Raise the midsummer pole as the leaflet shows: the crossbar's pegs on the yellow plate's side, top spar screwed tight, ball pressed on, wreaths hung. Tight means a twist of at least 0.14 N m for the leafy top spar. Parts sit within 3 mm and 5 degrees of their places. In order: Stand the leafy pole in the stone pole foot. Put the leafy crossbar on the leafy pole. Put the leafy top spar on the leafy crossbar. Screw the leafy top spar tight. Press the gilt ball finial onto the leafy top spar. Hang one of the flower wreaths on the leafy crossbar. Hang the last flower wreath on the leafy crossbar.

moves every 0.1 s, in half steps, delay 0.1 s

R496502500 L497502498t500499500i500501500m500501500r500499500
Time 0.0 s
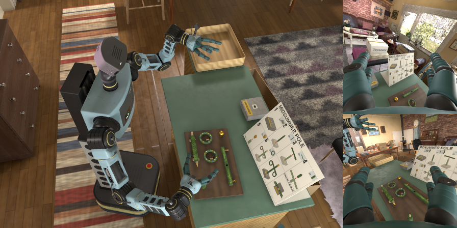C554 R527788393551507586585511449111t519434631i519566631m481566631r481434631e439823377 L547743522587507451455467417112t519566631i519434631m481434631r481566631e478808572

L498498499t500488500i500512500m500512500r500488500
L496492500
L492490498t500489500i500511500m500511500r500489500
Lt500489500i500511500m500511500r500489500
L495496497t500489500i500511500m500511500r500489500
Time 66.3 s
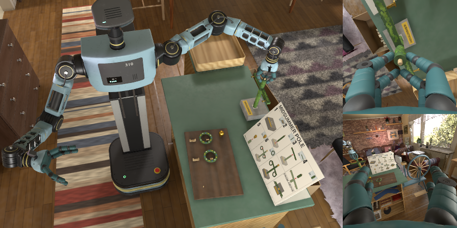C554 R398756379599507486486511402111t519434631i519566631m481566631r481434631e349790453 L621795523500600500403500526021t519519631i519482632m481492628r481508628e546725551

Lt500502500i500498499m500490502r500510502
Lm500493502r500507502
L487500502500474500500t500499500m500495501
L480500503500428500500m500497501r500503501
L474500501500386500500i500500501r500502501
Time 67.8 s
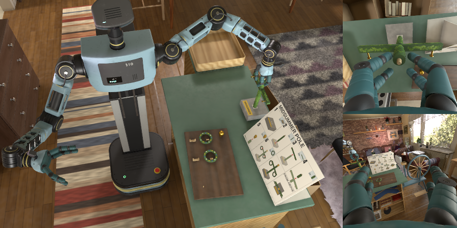C554 R398756379599507486486511402111t519434631i519566631m481566631r481434631e349790453 L615795518500600501521501402028t519522631i519478631m481479631r481522631e545718550

L509500484500352500500
L513500489500350500500e532522456
L514500492501352498500e534528457
L515500497501352498500
L517500503501352498500
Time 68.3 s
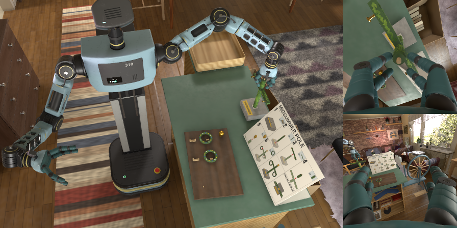C554 R398756379599507486486511402111t519434631i519566631m481566631r481434631e349790453 L619795514499600500596501473028t519522631i519478631m481479631r481522631e548716545

L517500507500352500500
L514500512500350500500
L511500518500350500500
L507500520501352498500e525530468
L503498523501352498500
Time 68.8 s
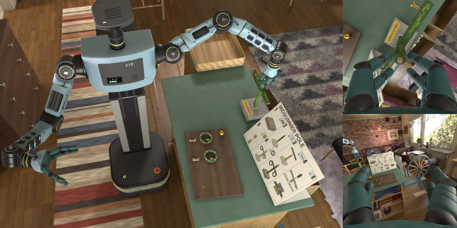C554 R398756379599507486486511402111t519434631i519566631m481566631r481434631e348790453 L623795516499600500568501573028t519522631i519478631m481479631r481522631e550716540

L498498524501352498500
L492498526500352500500
L488500525500352500500
L484500523500352500500
L479498520500352500500e514510480
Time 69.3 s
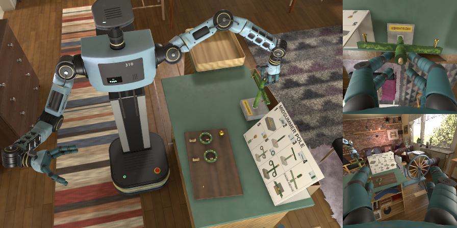C554 R398756379599507486486511402111t519434631i519566631m481566631r481434631e349790453 L624795520499600500468500595028t519522631i519478631m481479631r481522631e549713539

L479498516500378500500t500495500i500506500m500505500r500495500e513516485
L485498510500424500500e517526487
L488500505500466500500i500506500r500495500
Lt500499500i500502499m500501500r500499500
Lt500490496i500517493m500515494r500485494
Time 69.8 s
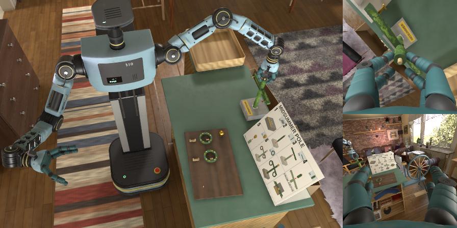C554 R398756379599507486486511402111t519434631i519566631m481566631r481434631e349790453 L622795523500600499411500546020t519518631i519482632m481483631r481518631e548709538

Lt500480490i500531483m500529484r500471484
Lt500473485i500539474m500536476r500463476
L495498502t500475487i500537476m500525483r500474483
L498498499501526498500i500538476
L503498495500572500500t500476488r500476484
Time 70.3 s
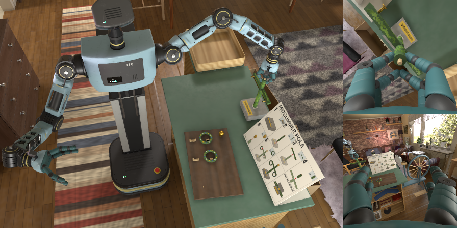C554 R398756379599507486486511402111t519434631i519566631m481566631r481434631e349790453 L622795523500600500411500546015t519516629i519485631m481495626r481505626e548709538

L507498488500614500500i500537476
L505498482500638500500i500537477m500523485r500477484
L502500480500646500500
L497500477498648499500t500477489i500536478m500522486r500478485
L492498477498648499500e525556489
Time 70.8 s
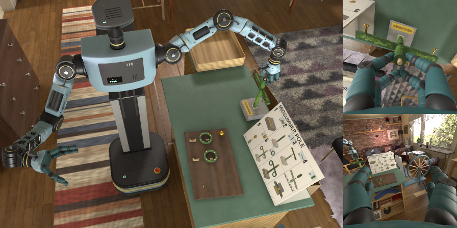C554 R398756379599507486486511402111t519434631i519566631m481566631r481434631e349790453 L624795520499600500466500594015t519516630i519485631m481495626r481505626e550713538

L490498478498648499500r500478486e522552490
L484500479500648500500i500535478e518546489
L479500484501648498500t500478489e517538491
L476500486501650498500t500478490i500535479m500521487
L474498490498650499500
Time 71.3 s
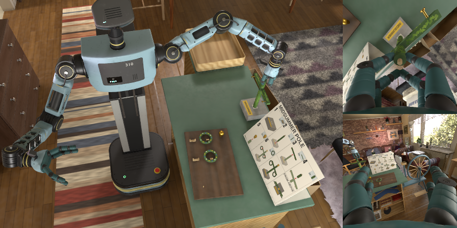C554 R398756379599507486486511402111t519434631i519566631m481566631r481434631e349790453 L623795516499600500567501574015t519516630i519485631m481495626r481505626e550716541

L471500495500648500500
L470500499500648500500i500534480r500479487
L472500505500648500500
L473500510498648499500t500479490m500520487r500480487e505528507
L475500516498648499500i500533481m500520488e507532508
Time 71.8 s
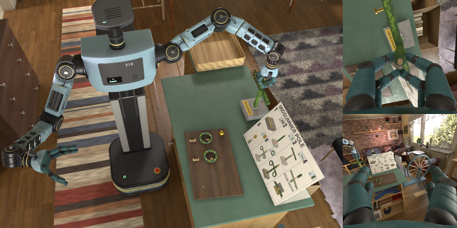C554 R398756379599507486486511402111t519434631i519566631m481566631r481434631e349790453 L619795514500600501597501475015t519516630i519485631m481495626r481505627e548716545

L477500519500648500500t500479491m500519488r500481488e507534508
L481500521500648500500
L484500523500648500500
L491500525499648502500t499480491i500532482
L495500525499650502500m500518489r500482489
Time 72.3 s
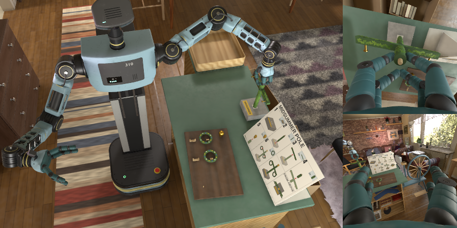C554 R398756379599507486486511402111t519434631i519566631m481566631r481434631e349789453 L615795518500600501524500403015t519516630i519485631m481495626r481505627e545718550

L501500523500650500500t500481491i500531483m500518490
L506500522498648499500e520542489
L510500519498648499500
L512500516499648502500t500481492i500530484m500517490r500483490
L515500511500648500500
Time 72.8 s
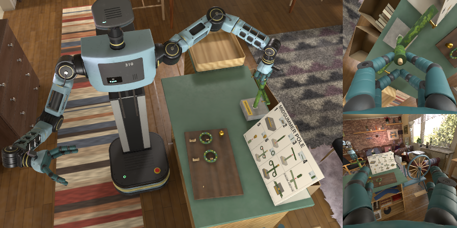C554 R398756379599507486486511402111t519434631i519566631m481566631r481434631e349790453 L617795522500600500425500434015t519516630i519485631m481495627r481505627e544721553

L514500503500648500500
L512500500498624499500
L504500500500578500500t500482492m500516490r500484490
hold
hold
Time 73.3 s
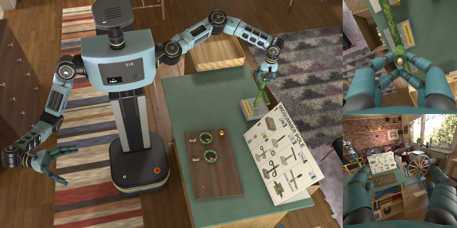C554 R398756379599507486486511402111t519434631i519566631m481566631r481434631e349790453 L621795523500600500402500522015t519516630i519485631m481495627r481505627e546724551

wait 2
Lt500486494i501523489m500512493r500488493
Lt500495498i500508497m500504498r500496498
Lt500501500i500499500m500499500r500501500
Lt500503500i500497500m500497500r500503500
Lt500504500i500496500m500496500r500504500
hold
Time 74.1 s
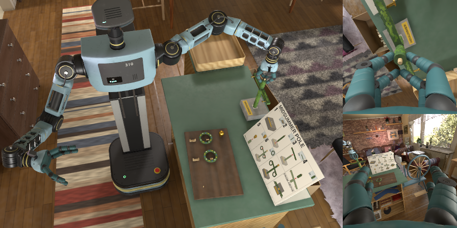C554 R398756379599507486486511402111t519434631i519566631m481566631r481434631e349790453 L621795523500600500403500526021t519519630i519482631m481492627r481508627e546724551

Lm500494501r500505501
Li500498500m500492502r500508502
L492500502500492500500t500500501m500491503r500509503
L485500503500452500500t500501501m500492503r500508503e514520483
L478500502500406500500i500499500m500494502r500506502
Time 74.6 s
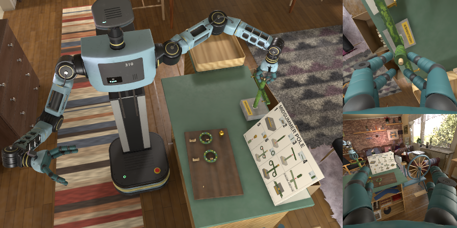C554 R398756379599507486486511402111t519434631i519566631m481566631r481434631e349790453 L621795523500600500403500523026t519521631i519479631m481483629r481517629e546724551

L472502500498372499500
L472502496500358500500
L473500491500354500500
L476500486500354500500r500501500e516504479
L478500483500354500500
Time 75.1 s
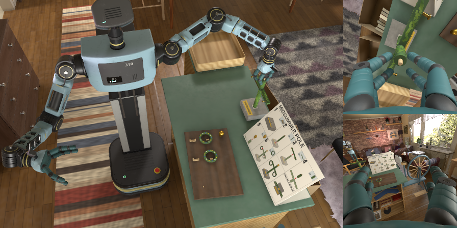C554 R398756379599507486486511402111t519434631i519566631m481566631r481434631e349790453 L617795523500600501423500436027t519522631i519478631m481479631r481521631e544721552

L483500481500352500500
L489500480500352500500m500499500
L494500478500352500500
L498500478498354499500
L503500479498352499500e532516460
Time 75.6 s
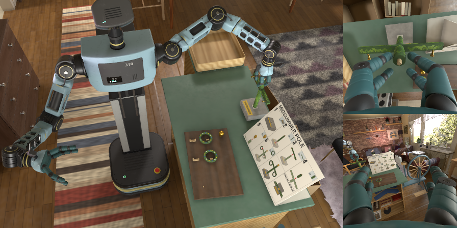C554 R398756379599507486486511402111t519434631i519566631m481566631r481434631e349789453 L615795518500600501519501402027t519522631i519478631m481478631r481522631e545718551

L505500482500352500500e533522459
L511500485500352500500
L512500491500354500500
L513500494500362500500
L508500498500400500500
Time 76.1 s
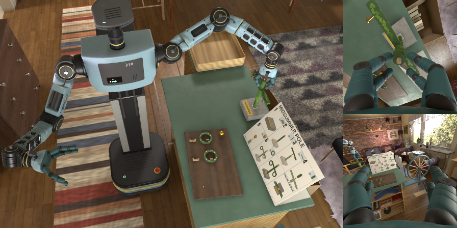C554 R398756379599507486486511402111t519434631i519566631m481566631r481434631e349790453 L618795514499600500595501470027t519522631i519478631m481478631r481522631e547717546

hold
hold
hold
hold
hold
L494500503
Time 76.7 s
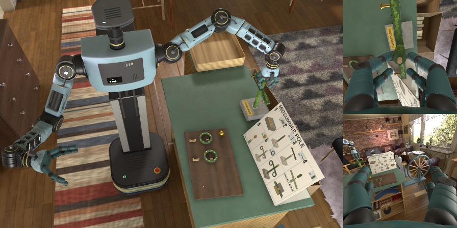C554 R398756379599507486486511402111t519434631i519566631m481566631r481434631e349790453 L620795514499600500600501503027t519522631i519478631m481478631r481522631e548716544

Lt499495500i500505500m500504500r500496500
hold
Lt500495500
Lt500495500i500505500m500504500r500496500
Lt500499500i500499500m500504501r500496501
hold
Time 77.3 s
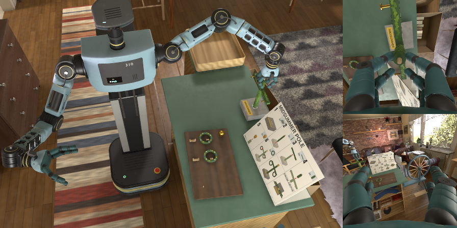C554 R398756379599507486486511402111t519434631i519566631m481566631r481434631e349790453 L620795514499600500600501502019t519517632i519482631m481483631r481517631e548716544

L492500502t500501499i500500499m500504500r500496500
Li500501500m500505500r500494500
Lm500506500r500494500
Lm500505500r500495500
Lm500505500r500494500
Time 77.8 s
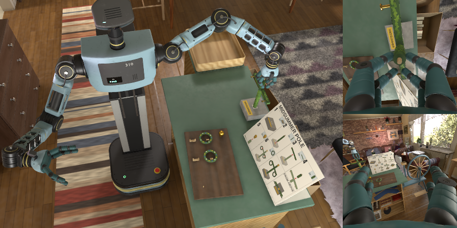C554 R398756379599507486486511402111t519434631i519566631m481566631r481434631e349790453 L620795514499600500600501502021t519518631i519481631m481489631r481510631e548716544

Lm500505500r500494500
Li500503499m500502499r500498499
Lt500489496i500519493m500516492r500484491
Lt500479491i500533483m500529480r500471480
Lt500473485i500539474m500537471r500464471
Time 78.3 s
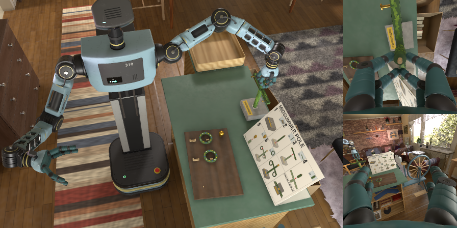C554 R398756379599507486486511402111t519434631i519566631m481566631r481434631e349790453 L620795514499600500600501502017t519517630i519484631m481494630r481505630e548716544

Li500538475m500535472
Lt500474486
L493498501501506498500t500475487
L487498502501544498500
L481498505500588500500
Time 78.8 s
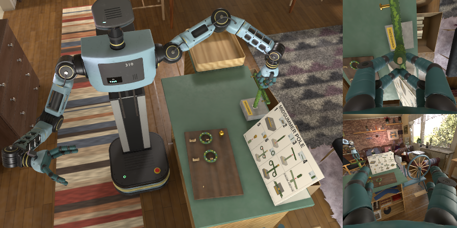C554 R398756379599507486486511402111t519434631i519566631m481566631r481434631e349790453 L619795514499600500600501500015t518515630i519485631m481495630r481504630e548716544

L476500510500620500500e510532503
L474500513498634499500
L478500515498636499500
L480500519498638499500
L484500521500638500500
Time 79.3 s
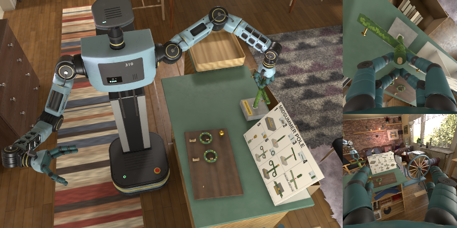C554 R398756379599507486486510402111t519434631i519566631m481566631r481434631e349789453 L616795516500600500564500424014t518515630i519485631m481495630r481504630e546717548

L488500521500632500500
L491500516500594500500
hold
hold
L495500502498504499500
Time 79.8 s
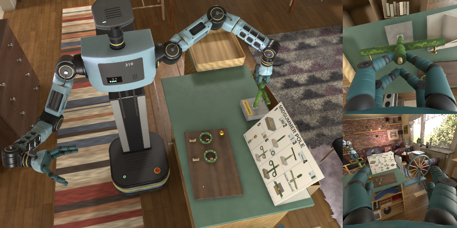C554 R398756379599507486486511402111t519434631i519566631m481566631r481434631e349789453 L615796519500600501499501400014t518515630i519485631m481495630r481504630e544718551

hold
hold
hold
L494498506500528500500e520530486
L494498510500556500500
L495498513499576502500
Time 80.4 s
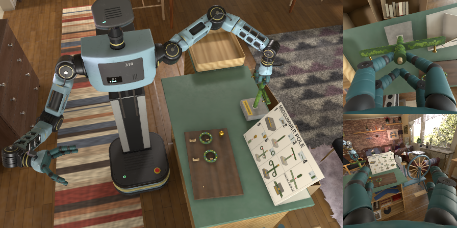C554 R398756379599507486486511402111t519434631i519566631m481566631r481434631e349789453 L615796520500600500495500400015t518515630i519485631m481495630r481504630e544718551

L497500514500582500500
L499500513498584499500
L501500514498584499500
L502498513499584502500
L503500511499586502500
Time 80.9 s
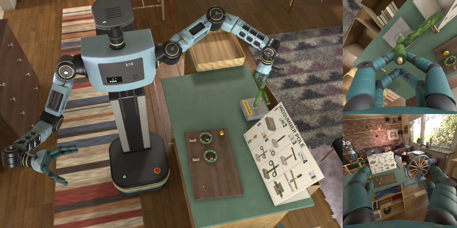C554 R398756379599507486486511402111t519434631i519566631m481566631r481434631e349789453 L616796522500600500441500420014t519515630i519485631m481495630r481504630e544720553

L504500509500586500500e526538478
L505500507498580499500e527536476
L502500505498558499500
hold
L495500502
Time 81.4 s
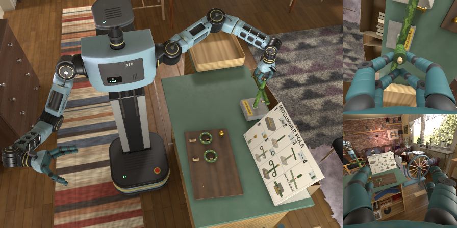C554 R398756379599507486486511402111t519434631i519566631m481566631r481434631e349790453 L618795524500600500406500465014t519515630i519485631m481495630r481504630e544723553

hold
hold
hold
L491500500500486500500
L489500499500474500500
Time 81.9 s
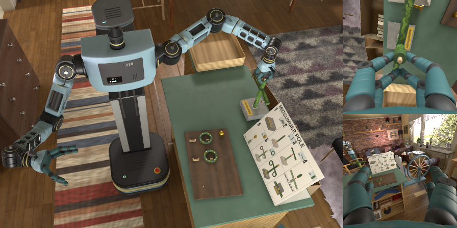C554 R398756379599507486486511402111t519434631i519566631m481566631r481434631e349790453 L618796524500600500405500469014t519515630i519485631m481495630r481504630e544723553

L488500498500464500500
L487500499499462502500
L488498500499472502500
hold
hold
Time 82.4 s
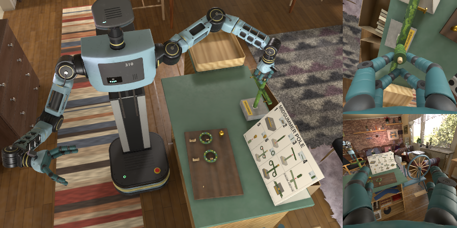C554 R398756379599507486486511402111t519434631i519566631m481566631r481434631e349790453 L617796523500600500414500449014t518515630i519485631m481495630r481504630e544722553

hold
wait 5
L493498501500506500500
L495498502500510500500
L495498502500510500500
hold
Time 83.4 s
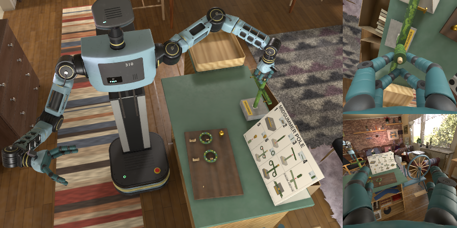C554 R398756379599507486486511402111t519434631i519566631m481566631r481434631e349790453 L617795523500600501413500451014t518515630i519485631m481495630r481504630e544722553

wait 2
Lt500481492i500531483m500528481r500472481
L492500502t500493498i500511496m500510495r500490495
Lt500501500i500499500m500499500r500501500
Lt500503500i500497500m500497500r500503500
Lt500505500i500495500m500495500r500505500
Lt500510500i500491499m500485500r500516500
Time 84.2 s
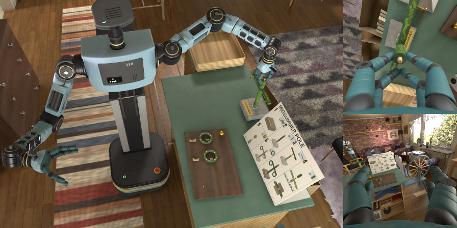C554 R398756379599507486486511402111t519434631i519566631m481566631r481434631e349790453 L617795523500600501412500453019t518518630i519482631m481493630r481507631e544722553

Li500493500
Lt500503501i500497500m500488501r500513501
L495496502t500503500i500496500m500489500r500511500
L495470502t500504500i500494500m500490500r500510500
L494442499497496501500t500505500m500492500r500508500
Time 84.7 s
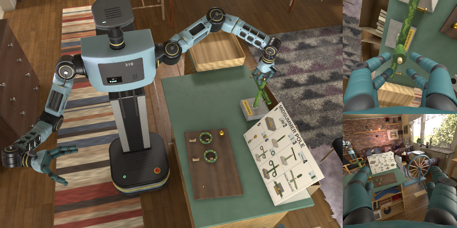C554 R398756379599507486486511402111t519434631i519566631m481566631r481434631e349790453 L617795523500600500412500453035t518526631i519475631m481477631r481523631e544722553

L493420480488478505500
L491416458477458512500
L493436432469438519500e538528457
L494460414463428525500e543538453
L493486402461422528500e540542454
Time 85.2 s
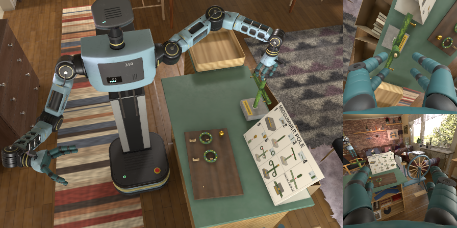C554 R397756379599507486486511402111t519434631i519566631m481566631r481434631e349790453 L617781518496599490423490437045t518531631i519470631m481470631r481531631e544720552

L490502400461422528500e536540461
L487514401461422528500
L485522404461422528500
L483534408460420530500
L481542411462420531500
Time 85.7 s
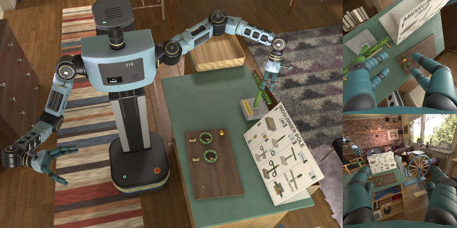C554 R398756379599507486486511402111t519434631i519566631m481566631r481434631e349790453 L616780498490592462466461414045t518531631i519470631m481469631r481531631e547725550

L481552416463420532500
L478556421465420533500
L472562427467418534500
L469566434467418534500
L465572441470418533500
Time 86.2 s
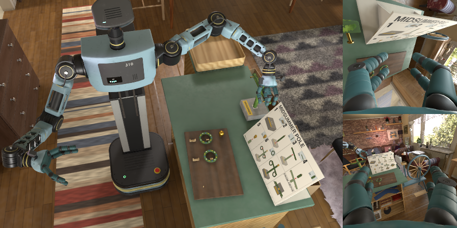C554 R398756379599507486486511402111t519434631i519566631m481566631r481434631e349790453 L614791477502576435532438429045t518531631i519469631m481469631r481531631e545728553

L461574448471418534500
L458576453474418534500
L452578459474416534500
L448578466475416532500
L443578475476416530500
